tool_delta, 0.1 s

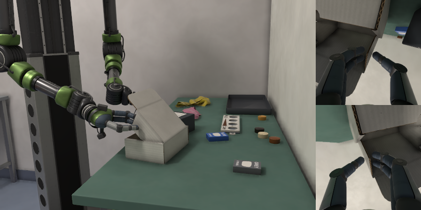R -85 253 904, 97 22 -12, 16 -16 97, 18, tips 0 -18 145, 12 17 146, -12 17 147. L 6 253 1080, 66 22 -72, 70 15 70, 18, tips 0 18 145, 12 -17 146, -12 -17 147. Base. Camera 374, -1 20 98, 100 4 0

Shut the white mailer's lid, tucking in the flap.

R500507465500500501501t500500500i500500500m500500500 L500495466500500500499t500500500i500500500m500500499 B500500500
